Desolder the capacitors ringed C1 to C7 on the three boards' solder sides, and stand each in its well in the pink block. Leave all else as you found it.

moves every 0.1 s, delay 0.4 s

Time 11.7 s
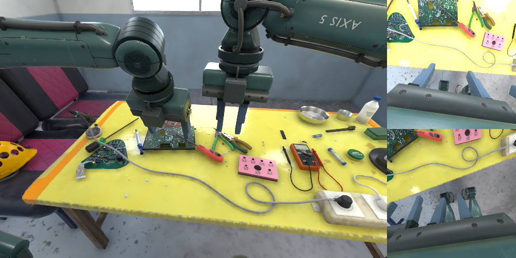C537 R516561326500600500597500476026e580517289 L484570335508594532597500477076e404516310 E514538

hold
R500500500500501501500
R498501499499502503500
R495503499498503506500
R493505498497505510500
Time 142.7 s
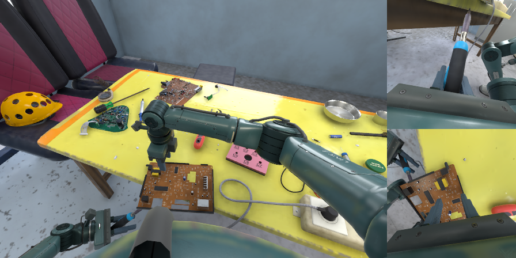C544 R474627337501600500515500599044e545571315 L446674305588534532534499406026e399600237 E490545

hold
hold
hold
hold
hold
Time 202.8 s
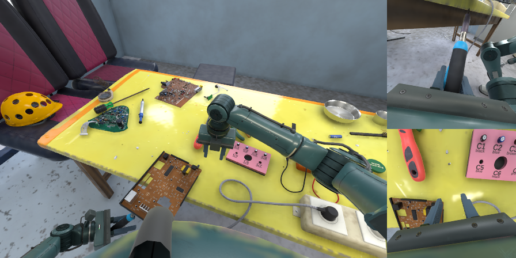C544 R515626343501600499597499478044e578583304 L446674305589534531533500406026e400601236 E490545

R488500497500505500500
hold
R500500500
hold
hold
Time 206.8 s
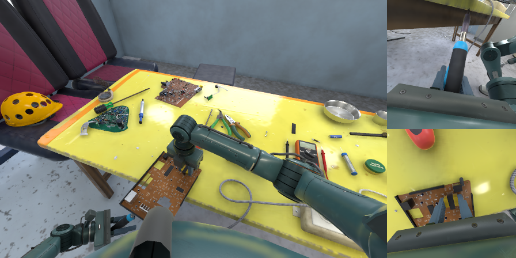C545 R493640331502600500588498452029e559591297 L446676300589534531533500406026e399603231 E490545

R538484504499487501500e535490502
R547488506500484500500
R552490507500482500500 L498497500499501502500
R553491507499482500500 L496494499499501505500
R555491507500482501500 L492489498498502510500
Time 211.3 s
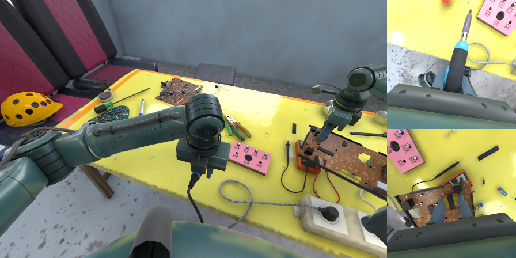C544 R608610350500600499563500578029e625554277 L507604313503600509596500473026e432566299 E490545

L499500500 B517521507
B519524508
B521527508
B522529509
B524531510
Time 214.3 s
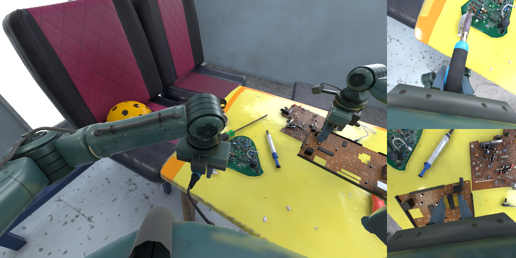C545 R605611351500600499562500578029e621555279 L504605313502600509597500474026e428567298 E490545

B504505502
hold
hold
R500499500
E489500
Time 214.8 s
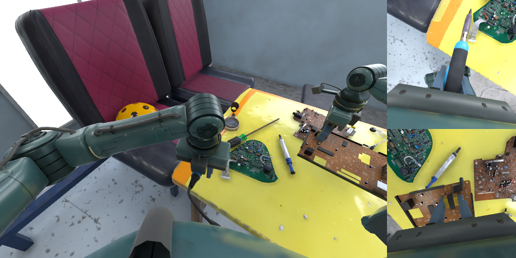C544 R607609350500600499563500577029e623552277 L505602313503600509596500473026e431564299 E490545

E464499
E431498
E405497
E396497
E409497
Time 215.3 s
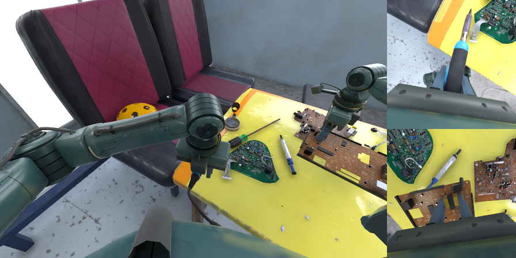C544 R607609350500600499563500578029e623552277 L505602313502600509596500473026e431564299 E490545

E440498
hold
hold
hold
hold
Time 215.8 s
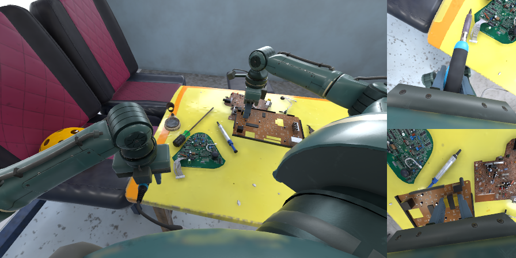C544 R553610383501600500527500596029e597553323 L474604308499600509599500514026e412565265 E462544

hold
hold
R503506499500497499500
R507516499500494499500
R512529500499490499500
R516539500499487499500
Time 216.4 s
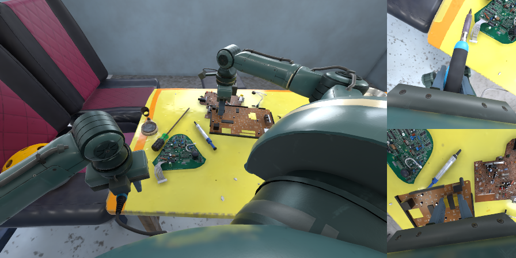C544 R530611389501600500512500599029e582555336 L464605303497600509596500528026e408567252 E458544

R515542499500486499500
R512537499500489499500
R507529499500494499500
R504522500500498498500
R502514500500499498500
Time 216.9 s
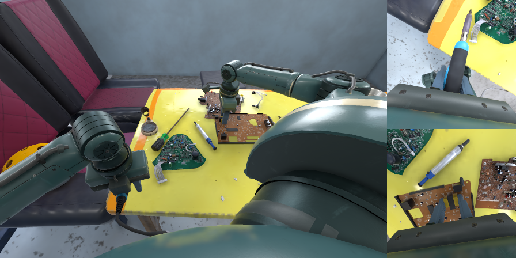C544 R536628388500600500492500600029e585557334 L464605303497600509596500528026e408567252 E458544

R500508500
hold
hold
hold
hold
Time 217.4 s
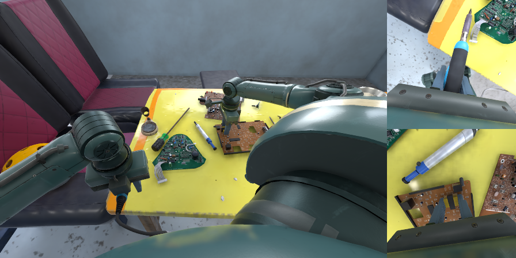C544 R538639388501600500486500599029e583561333 L463605303497600509596500528026e408567251 E458544

hold
R500498499
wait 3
R501500500
R501502500
R500503500
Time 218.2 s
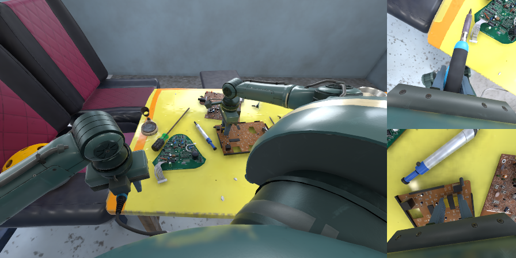C544 R538639388501600500486500599029e583561333 L464605303497600509596500528026e408567251 E458544

R500503499
R500503499
R500503500
R500498500500500500500
hold
hold
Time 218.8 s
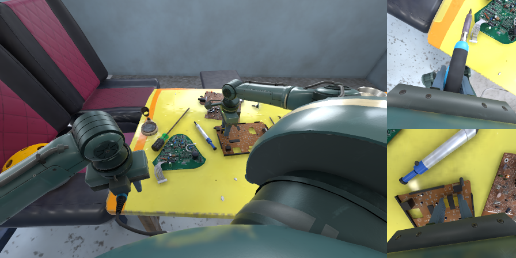C544 R538641388502600499486501599029e582562334 L464605303497600509596500528026e408567252 E458544

R500499500
hold
hold
R500500500500500501514
hold
hold
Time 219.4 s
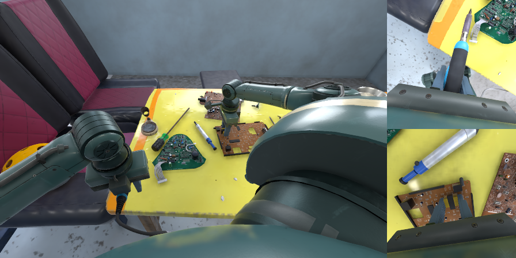C544 R538641388502600500486501599029e583562333 L464605303497600509596500528026e408567251 E458544

hold
hold
hold
hold
hold
R500499500
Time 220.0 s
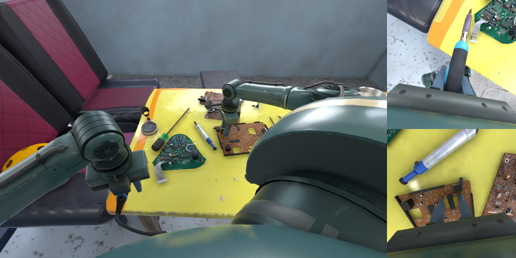C544 R538641388501600499486501599029e583562334 L464605303497600509596500528026e408567252 E458544

R500495500
R500489500
R499481500500501500500
R499477501501502500469
R498479505502505502500
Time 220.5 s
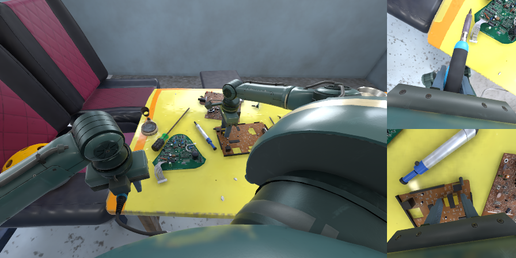C544 R538640388501600499486501599043e583562333 L464605303497600509596500528026e408567252 E458544

R497485508503509503500
R496492512505513504500
R495497514506516505500
R495500515506516506500
R495500516506516506500
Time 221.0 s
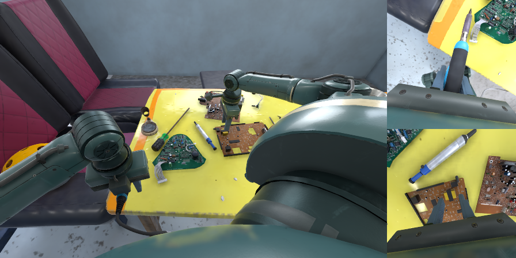C544 R537630390499600503493497600026e585557333 L464605303497600509596500528026e408567252 E458544

R495500516506517505500
R494500516507517505500
R495499515507517505500
R496499515506516506500
R496499515506516506500
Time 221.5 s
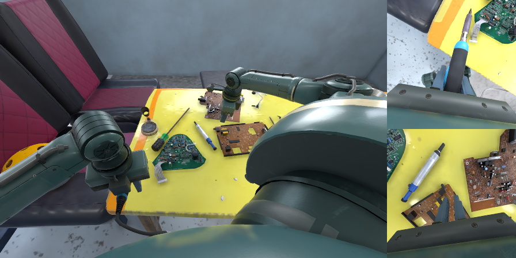C544 R534629398492598516524487596012e585558333 L464605303497600509596500528026e408567252 E458544

R495500515506517505500
R495499515507517505500
R496499516507516505500
R496499515506516506500
R496499515506517506500
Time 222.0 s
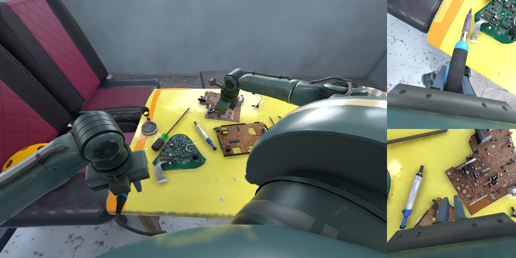C544 R532629407490595531555479581012e584560333 L464605303497600509596500528026e408567252 E458544

R497499515507517505500
R496500515507516505500
R496499515506516505500
R496499515506517505500
R497499515506517505500
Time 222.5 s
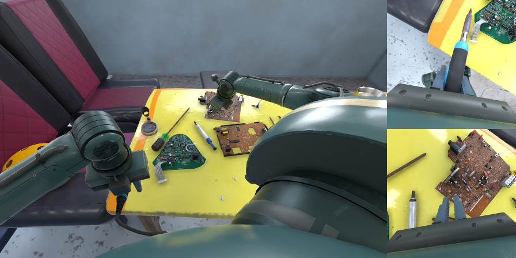C544 R530629415493589545579477557012e581564334 L464605303497600509596500528026e408567252 E458544

R497499515506516505500
R498499514507516505500
R497499514507517505500
R497499514507517506500
R497500514506516506500
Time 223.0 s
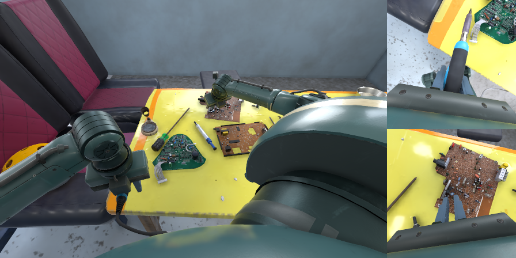C544 R528628423500583556593480530012e576569335 L464605303497600509596500528026e408567252 E458544

R498500514506516505500
R497499514506517505500
R497499513506516505500e478504505
R498499511506514504500
R499500508504510503500
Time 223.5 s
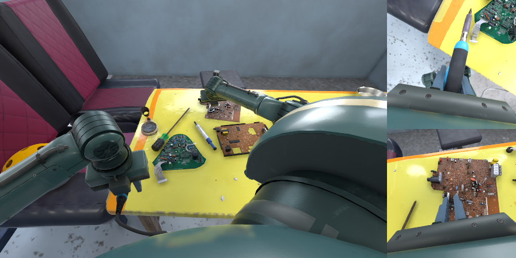C544 R526628431511576564599488498012e567574336 L464605303497600509596500528026e408567252 E458544

R499500505502506502500
R500500502501503501500
R500499501501501500500
hold
hold
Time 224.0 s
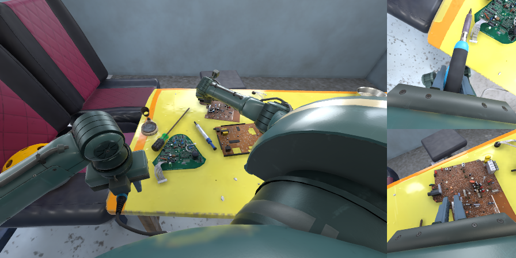C544 R525628437522571567596497472012e555577339 L464605303497600509596500528026e408567252 E458544

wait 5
R500504500
R500508500
R499513501
R499516501499499500500
R498516501
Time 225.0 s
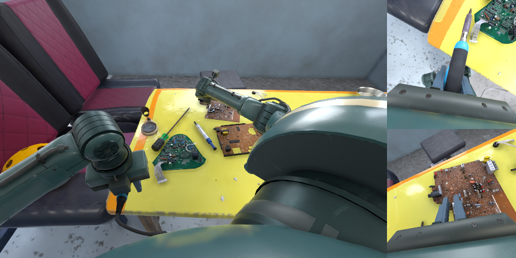C544 R525627437522570568596497471012e555577339 L464605303497600509596500528026e408567252 E458544

R500513500
R499509500
R500505500
R500502500500500501500
hold
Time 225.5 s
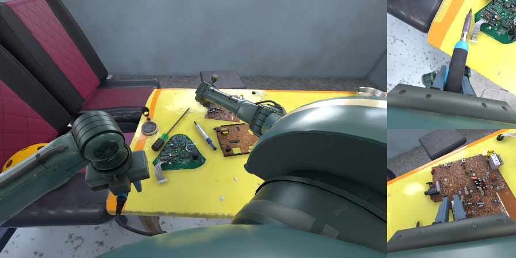C544 R525635437522571567596497472012e551579338 L464605303497600509596500528026e408567252 E458544

hold
hold
R500501500
R500503500
R500505500
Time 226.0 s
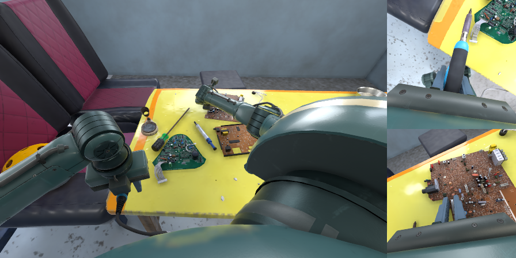C544 R525637437521571567596498472012e551580338 L464605303497600509596500528026e408567252 E458544

R499505500
R499504499
hold
hold
hold
R500502500500500500488
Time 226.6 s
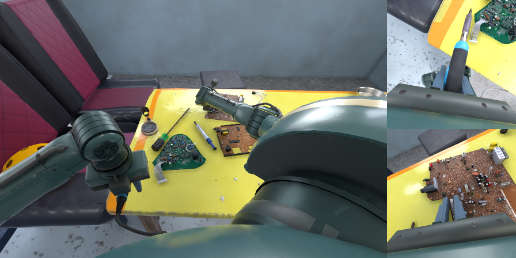C544 R525639437521571567596498472012e550580338 L464605303497600509596500528026e408567252 E458544

hold
hold
R500500500500500500500
hold
hold
hold
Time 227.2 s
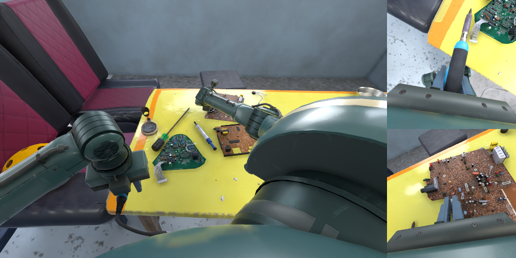C544 R525639437521570568596498472005e550581338 L464605303497600509596500528026e408567252 E458544

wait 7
R500499500
R500496500
R500491500
R500486501
R500481501
R500476500
R500471500
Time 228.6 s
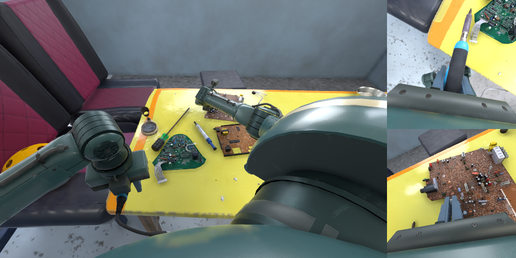C544 R524638437521571568596499472004e550580338 L464605303497600509596500528026e408567251 E458544

R500468500
R500468497
R499470491
R498478478
R496486465
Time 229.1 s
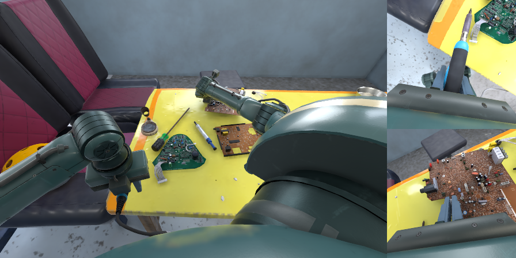C544 R524626437521571568596499472004e554578338 L464605303497600509596500528026e408567251 E458544

R495492455e530496491
R495495449
R495497446
R494497446
R494497448
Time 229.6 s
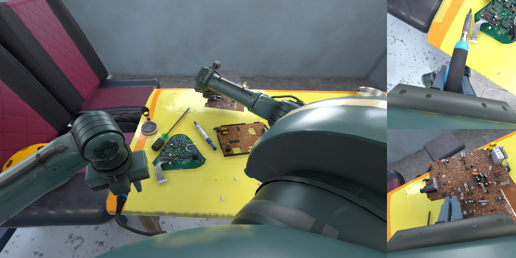C544 R523614426521571568596499472004e564575337 L464605303498600509596500528026e408567251 E458544

R495497452
R497498465
R498499477
R499500489
R499500496500500499500
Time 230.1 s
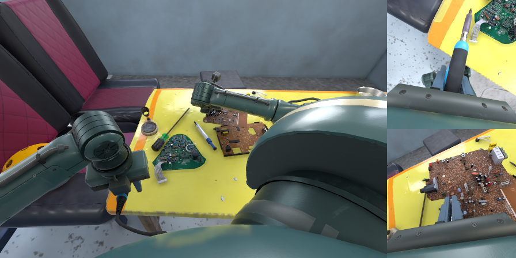C544 R520612395521570568596499472004e578573331 L464605303498600509596500528026e408567251 E458544

hold
R500499500
hold
hold
hold
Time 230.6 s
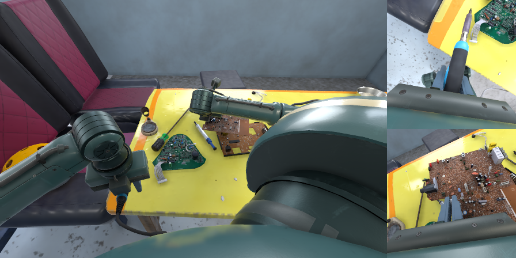C544 R519612389521571568596499472004e579573331 L464605303497600509596500528026e408567251 E458544

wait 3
B498498499
B493493498
B488487496
B483481494
B479477492
B475473490
B472470489
B470467488
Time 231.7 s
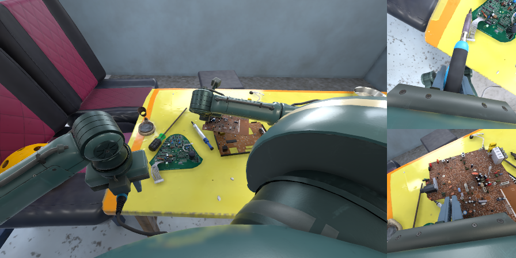C544 R522613389521571567596499471004e584574330 L466606304498600509596500528026e411568253 E458544

B468465488
B467465488
R500499500 B467465488
B467465488
B469466488
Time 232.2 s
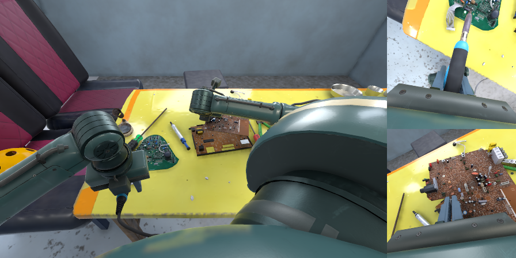C544 R523613387521571567596499471004e586574328 L467607301498600509596500528026e414568251 E458544

B471469489
B474472490
B478476492
B483481493
B487486495
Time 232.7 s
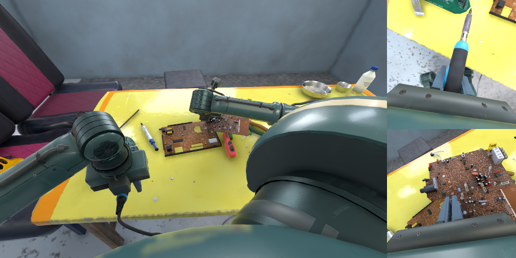C545 R523615387521571567596499471004e583576329 L467608302497600509596500527026e411570251 E458544

B492491497
hold
B498497499
B495493498
B491488496
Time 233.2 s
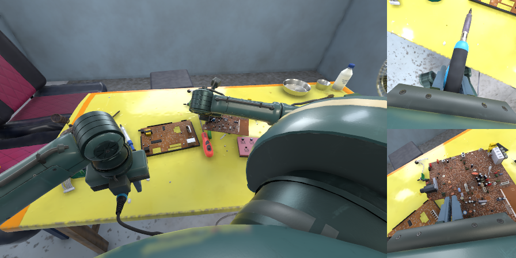C544 R518613388520571568596499473004e579574330 L463606301497600508596500529026e408568249 E458544

B487483494
B484478493
B481473492
B478470491
B476468491
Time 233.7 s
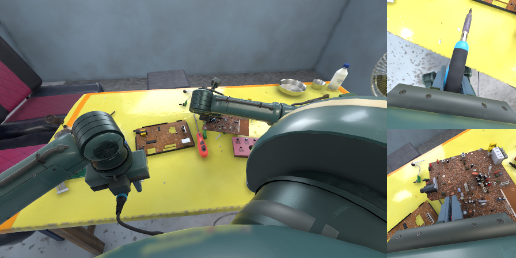C544 R520615392522571567596499471004e582576333 L464609307498600509596500527026e409570256 E458544

B475465490
B474464489
B473463489
B474464489
B475465489
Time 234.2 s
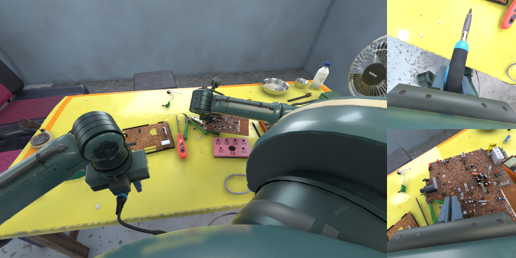C544 R521612389521571568596499472004e584573331 L465605303498600509596500528026e412567252 E458544

B475466490
B476468491
B479471491
B482474492
B484478494
